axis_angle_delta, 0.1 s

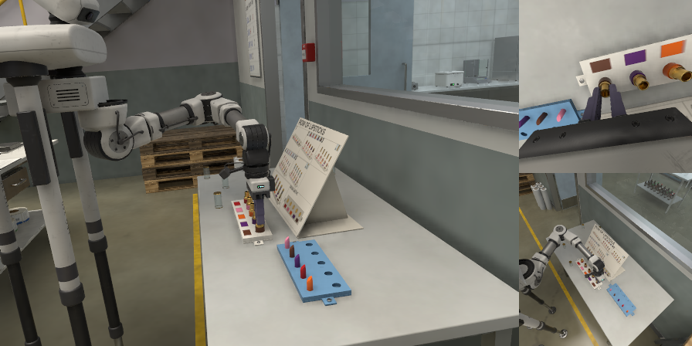R 626 -147 53, 0 0 -100, 0 100 0, 16. Base. Camera 479 -1170 459, 14 95 -26, 98 -17 -7

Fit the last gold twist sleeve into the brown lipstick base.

position: 0.0 0.0 -0.1; gripper: 2.8
base: 0.0 0.0 0.0
